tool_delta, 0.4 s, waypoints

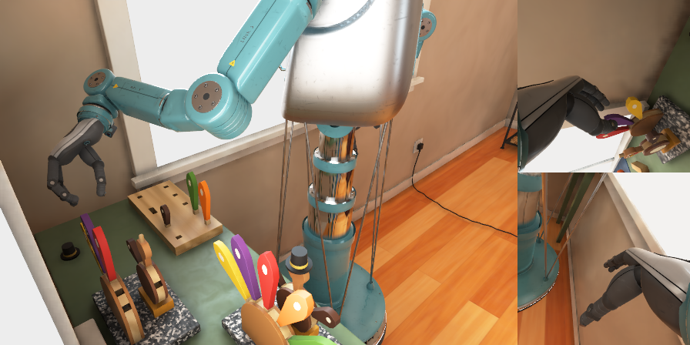R 296 644 1246, 0 100 0, -100 0 5, 96, tips 15 -12 123, 21 106 124, 4 106 125. L -329 366 566, 41 70 -59, 78 7 62, 33, tips 16 -23 125, 21 -71 126, 4 -70 126. Base. Camera 1336, -1 50 86, 100 2 0

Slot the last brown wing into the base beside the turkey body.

R500500500500500500500 L493573478498492501501t500500500i500500500m500500500 B500500500
